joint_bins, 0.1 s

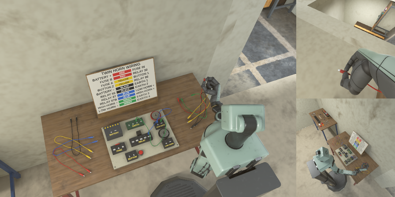R joints 46 1 112 87 -39 22, 583 -253 350, 81 53 27, 53 -85 9, 0, tips 23 43 129, 25 66 131, 8 54 76, -14 51 68. Torso joints 676. Base. Camera -202 447 1574, 52 -21 -83, -34 -94 3

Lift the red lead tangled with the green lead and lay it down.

128 129 136 120 129 143 1 128 128 128 128 128 128 128 128 128 128 128 128 128 128 128 128
